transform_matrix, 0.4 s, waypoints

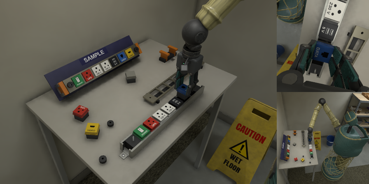R 552 -279 952, -1 1 -100, 100 -8 -1, 42. Base. Camera 278 399 1523, 45 -61 -65, -79 -61 2
matrix: 0.080 0.997 -0.012 0.552 0.997 -0.080 0.009 -0.279 0.008 -0.012 -1.000 0.952; gripper: 0.042
base: 0.000 0.000 0.000

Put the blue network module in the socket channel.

matrix: 0.085 0.996 -0.006 0.552 0.996 -0.085 0.008 -0.279 0.008 -0.006 -1.000 0.949; gripper: 0.037
base: 0.000 0.000 -0.001
